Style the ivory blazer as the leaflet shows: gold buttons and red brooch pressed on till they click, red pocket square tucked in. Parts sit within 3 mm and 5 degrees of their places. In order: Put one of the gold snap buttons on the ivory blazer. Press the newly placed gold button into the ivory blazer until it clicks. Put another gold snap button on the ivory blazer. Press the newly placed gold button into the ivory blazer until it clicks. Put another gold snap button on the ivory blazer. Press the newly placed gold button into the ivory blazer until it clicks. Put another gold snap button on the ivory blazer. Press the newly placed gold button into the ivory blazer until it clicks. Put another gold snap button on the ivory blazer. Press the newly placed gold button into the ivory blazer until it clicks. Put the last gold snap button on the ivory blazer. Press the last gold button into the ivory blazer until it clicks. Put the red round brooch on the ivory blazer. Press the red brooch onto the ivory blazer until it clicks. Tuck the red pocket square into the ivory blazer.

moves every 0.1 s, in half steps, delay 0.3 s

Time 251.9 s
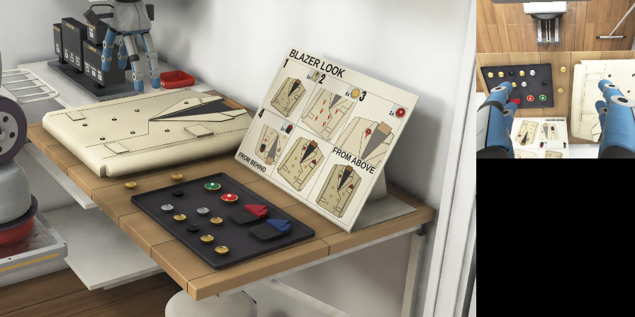C524 R449616617501600501445500583126t518426647i518574647m482574647r482426647e391514553

hold
R505508503t500504500i500496500m500496500r500504500
R510520510t500507500i500493500m500493500r500507500
R517530515502506498500t500510500i500491500m500491500r500509500
R522538518505516493500t500510500i500490500m500490500r500510500
R524542518506522489500t500508500i500490500m500490500r500510500
R524542518506524489500t500506500i500489500m500489500r500511500
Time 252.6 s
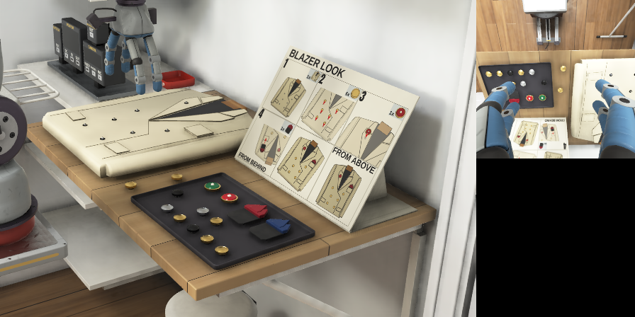C524 R451619619501600501445500584120t518432647i518568647m482568647r482432647e393515555

R524540518506524489500t500505500i500489500m500489500r500511500
R524542518504524489500t500506500i500489500m500489500r500511500
R522542520504524487500t500507500i500489500m500489500r500511500
R524542520504524487500t500508500i500489500m500489500r500511500
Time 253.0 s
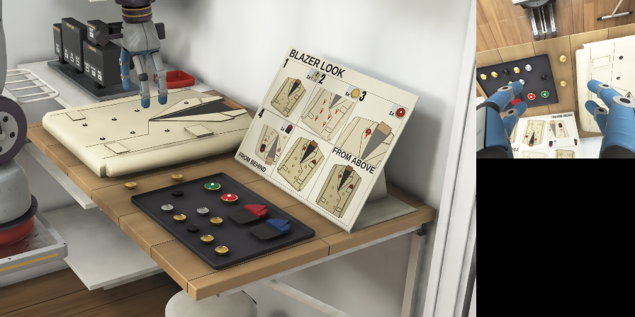C524 R456628623508600504459500591096t518443647i518555647m482555647r482445647e397515560

R524540518504522487500t500508500i500489500m500489500r500511500
R524542518504522487500t500508500i500489500m500489500r500511500
R522542518502524487500t500508500i500494500m500494500r500506500
R522542518502524487500t500508500i500495500m500495500r500505500
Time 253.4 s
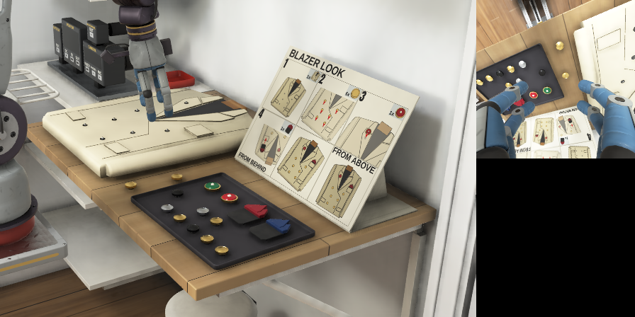C524 R462637627518598504477500597074t518452647i518541647m482541647r482459647e403516567

R520542520502522487500t500509500i500496500m500496500r500504500
R520544519502524487500t500505500
R520544519499524486500t500505500
R520544517499524486500t500503499i500496499m500496499r500504499
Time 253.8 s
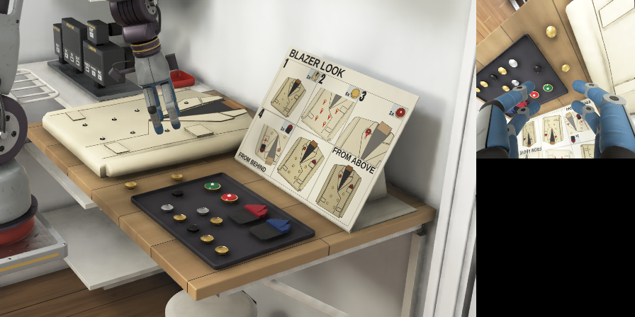C524 R467646631527596501494500600055t518462647i518533647m482533647r482467647e409518576

R517546515499524486500t500508498i500489497m500489497r500511497
R515548515500522488500t500503500i500500499m500500499r500500499
R513548514498522488500i500503501m500503501r500497501
R510550510498520490500
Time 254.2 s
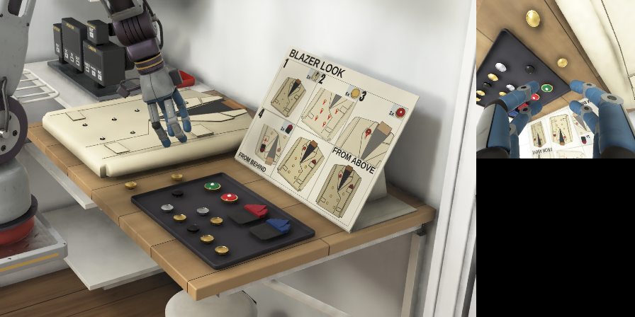C524 R471656635536593495512500599044t518468646i518529647m482529647r482471647e415523588

R507546507498512492500t500499500
R505540503i500501500m500501500r500499500
R500528502
R500516500
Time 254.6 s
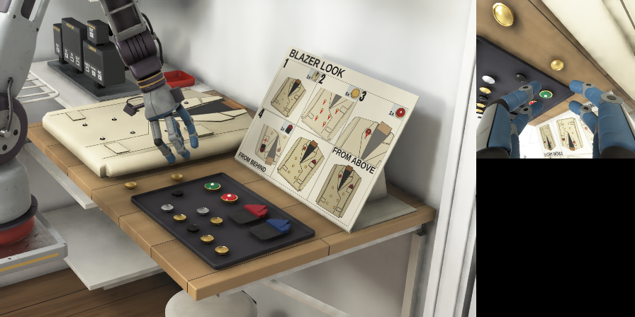C524 R474666637541590488527500596043t518471647i518529647m482529647r482471647e421530600

hold
hold
R500502500i500499500m500499500r500501500
R498512500t500504500i500496500m500496500r500504500
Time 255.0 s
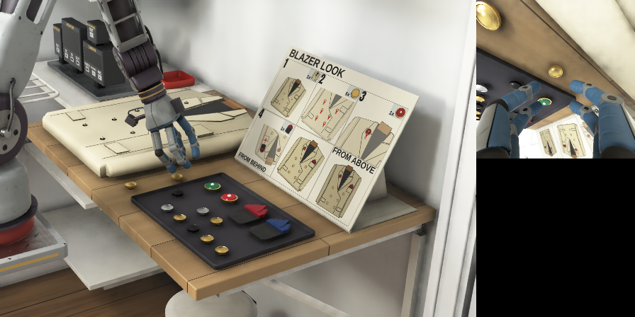C524 R474672638542590488528500596044t518470647i518530647m482530647r482470647e423534605

R496522501t500505500i500495500m500495500r500505500
R496524501t500505500i500495500m500495500r500505500
R498522500t500505500i500495500m500495500r500505500
R500522500t500505500i500495500m500495500r500505500
R500520500t500505500i500495500m500495500r500505500
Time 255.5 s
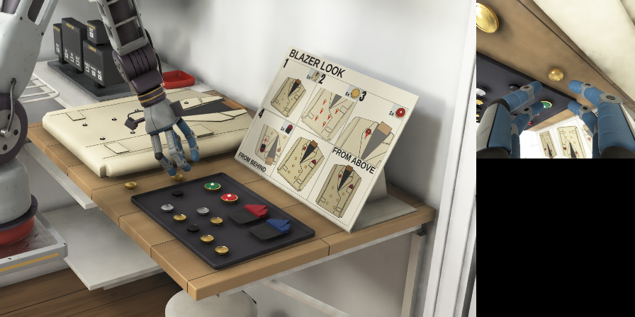C524 R474674638542590488528500596038t518473647i518527647m482527647r482473647e424535607

R500514500t500505500i500495500m500495500r500505500
R500508500t500505500i500495500m500495500r500505500
Rt500501500i500498500m500495500r500505500
R500506498t500499500i500501500m500495500r500505500
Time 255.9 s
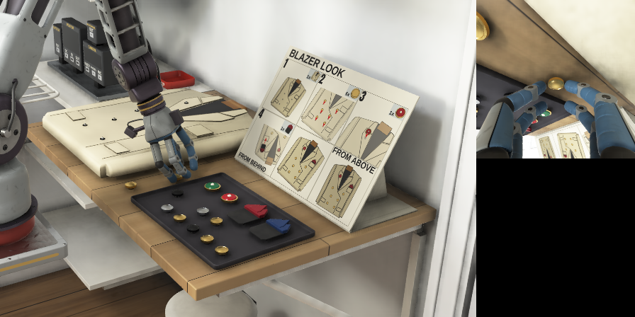C524 R474679638542590488528500596026t518479647i518521647m482521647r482479647e426538610

Rm500495500r500505500
Rm500495500r500505500
Rm500495500r500505500
Rm500495500r500505500
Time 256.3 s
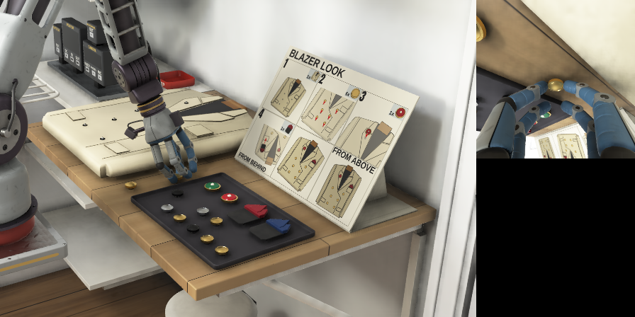C524 R474679638542590488528500596022t518481647i518520646m482515647r482485647e426538610

Ri500501501m500494500r500506500
Rt500500501m500497499r500503499
Rt500505498i500493498m500493496r500507496
Rt500510496i500486495m500487492r500513492
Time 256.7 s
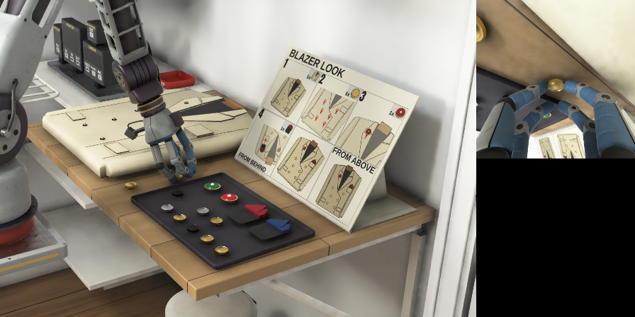C524 R474679638542590488528500596023t518482646i518520646m482509647r482491647e426538610

Rt500514494i500480492m500482490r500518490
Rt500512495i500481493
Rm500484492r500516492
Ri500482494
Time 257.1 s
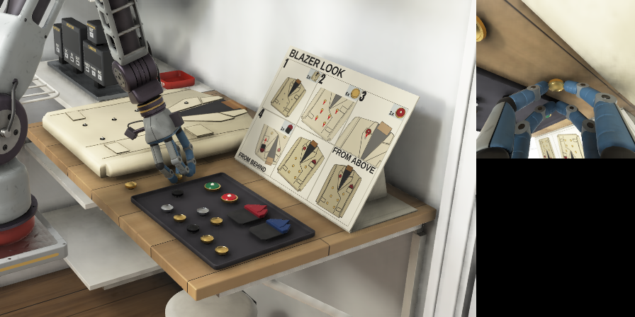C524 R474679638542590488528500596020t518483646i518520645m482506645r482494645e426538611

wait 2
R500488500
R500468500500502500500
R499436504500506500500t500510497i500485495m500487494r500513494
R495418515500508500500t500505499i500491498m500492497r500508497
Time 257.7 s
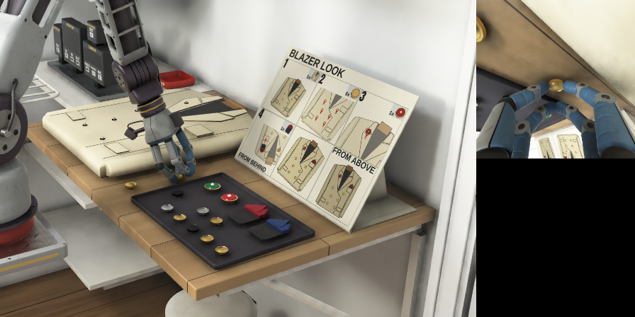C524 R474679638542590488528500596019t518484646i518519645m482505645r482495645e426538611

R482426544500510500500t500504499i500493498m500494498r500506498
R470448575498512500500t500506497i500491497m500492496r500508496
R464470595498512500500t500508497i500489496m500490495r500510495
R461486601500512500500t500510496i500487495m500488494r500512494
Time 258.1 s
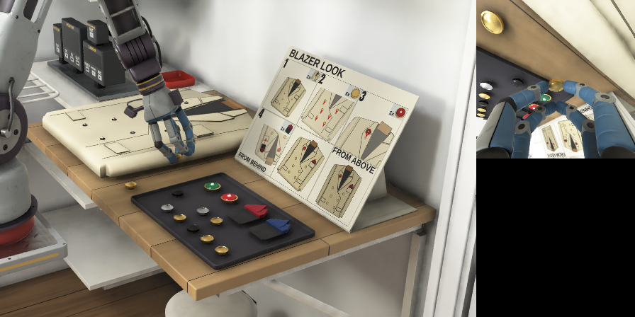C524 R473665640542590487532499595020t518483646i518519646m482506645r482494645e421532603

R459498604500512500500t500508497i500489496m500490495r500510495
R459500604500512500500t500505498i500493498m500494497r500506497
R461502603500512500500
R461500603502512500500
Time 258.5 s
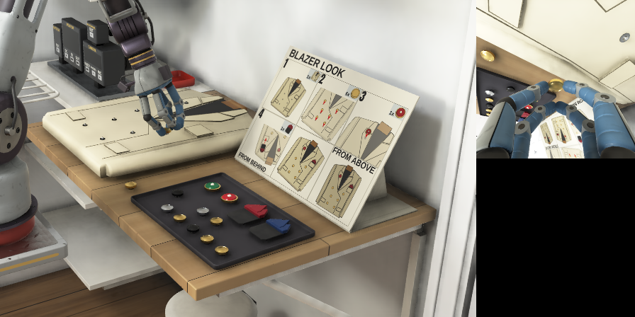C524 R465659661540590482540500591020t518483646i518519646m482506645r482494645e416534610

R461500601502512500500
R459500602500512500500
R459502604500512500500t500506498i500492497m500493497r500507497
R461502603500510500500
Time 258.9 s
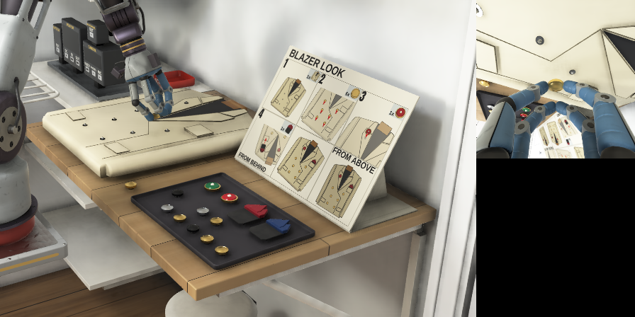C524 R456659683538590479549500587020t518483646i518519646m482506645r482494645e412544624

R461504601502510500500t500507498i500490497m500491496r500509496
R462510597502510500500t500509497i500488496m500489495r500511495
R472514573t500510496i500486495m500487494r500513494
R485516546t500511496i500484494m500485493r500515493
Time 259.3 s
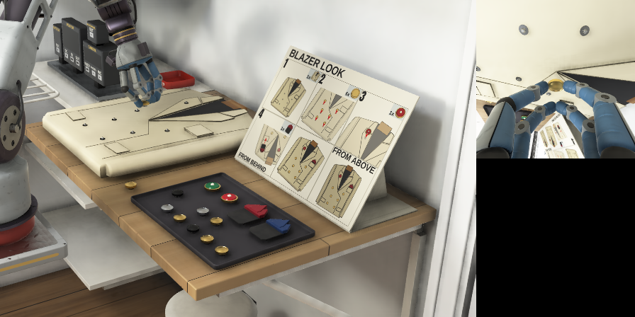C524 R447659706536590475556500583020t518483646i518519646m482506645r482494645e409558637

R492510524t500510496i500486495m500487494r500513494
R496506511t500505498i500492497m500493497r500507497
Rt500504499i500493498m500494498r500506498
hold
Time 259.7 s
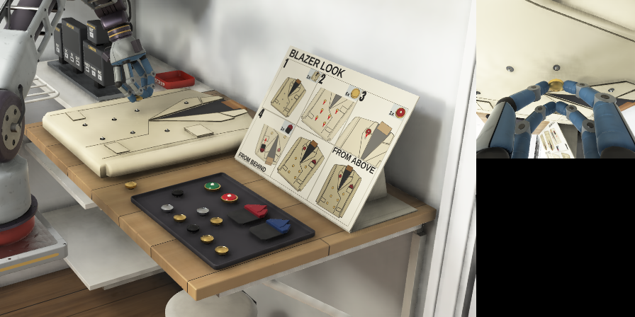C524 R442662720535590474559500581019t518483646i518519646m482505645r482495645e406573648

hold
R500516498
R500532498t500506498i499492498m500493497r500507497
R500530498
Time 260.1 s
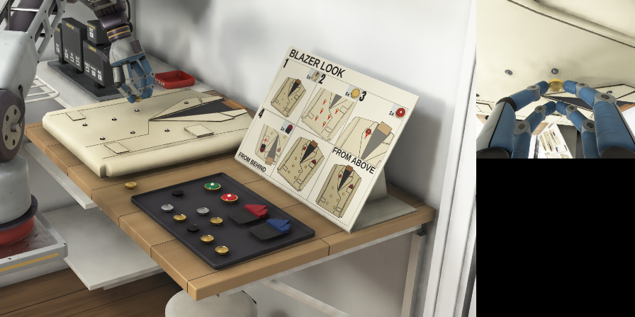C524 R441662720535590474559500581021t518483646i518519646m482506646r482494646e406575648

R500516498
R500508500
R500506500
hold
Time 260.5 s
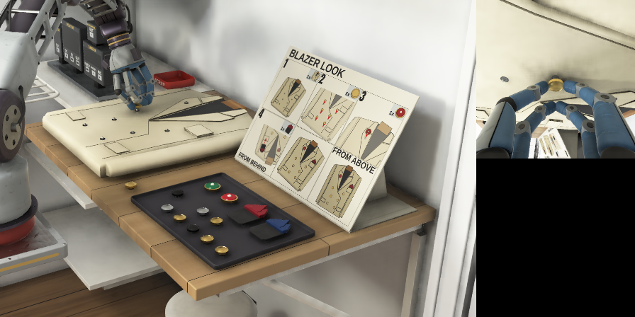C524 R441667720535590474559500581020t518483646i518519646m482506646r482494646e406577649

R500502500
hold
hold
Rt500505499i499494499m500495498r500506498
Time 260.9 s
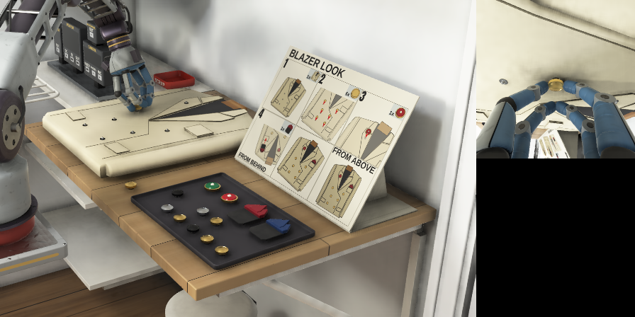C524 R441668720535590474559500581020t518483646i518519646m482506646r482494646e406577649

Rt500502499i500498499m500498499r500502499
Rt500499500i500501500m500501500r500499500
hold
Rt500499500i500501500m500501500r500499500
Rt500499500i500501500m500501500r500499500
Rt500497500i500503500m500503500r500497500
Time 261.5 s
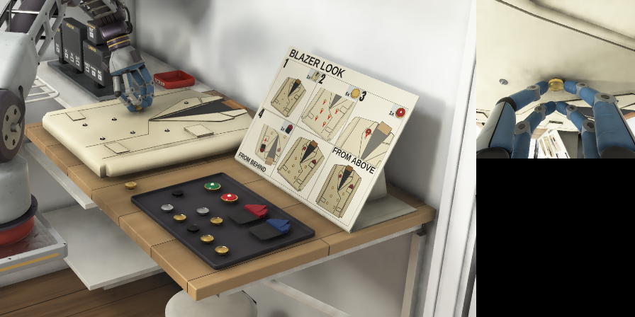C524 R441668720535590474559500581022t518482646i518520646m482507646r482493646e406577649

Rt500494500i500506500m500509500r500491500
Rt500493500i500507500m500514500r500486500
Rt500496500m500513500r500487500
Rt500499500i500502500
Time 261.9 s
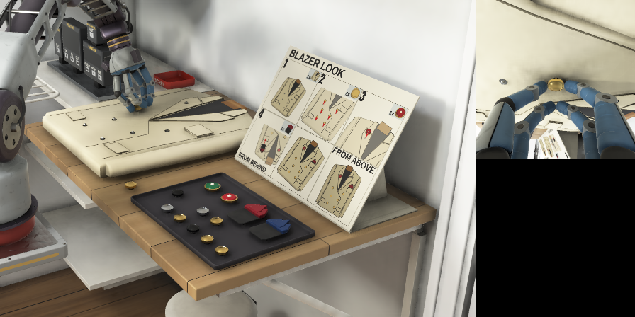C524 R441668720535590474559500581026t518480647i518522646m482509646r482492646e406577649

Rt500502500i500499500
Ri500498500r500498500
Rt500501500i500497500
hold
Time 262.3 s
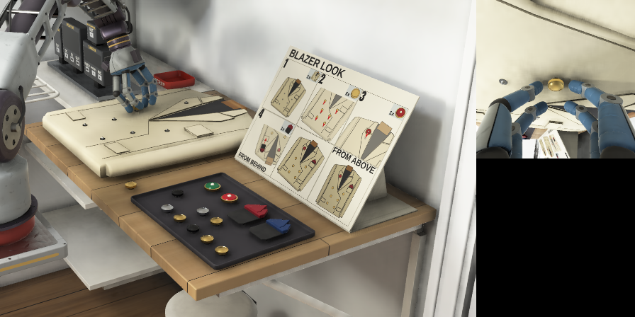C524 R441669720535590474559500581038t518474647i518528646m482522646r482478646e406577649

hold
R500488500
R498476498
R492476489m500501500
R486484478
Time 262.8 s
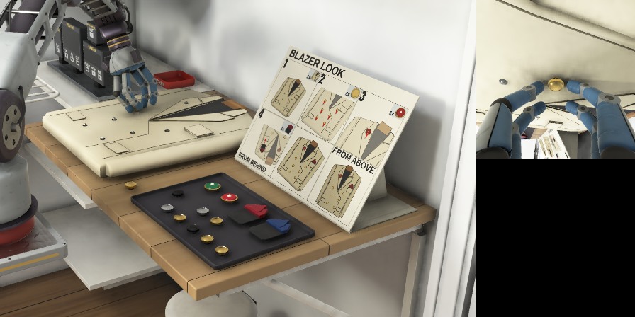C524 R441668720535590474559500581033t518476647i518525646m482524646r482476646e406577649

R483492477
R486502482
R494514489
R499518496
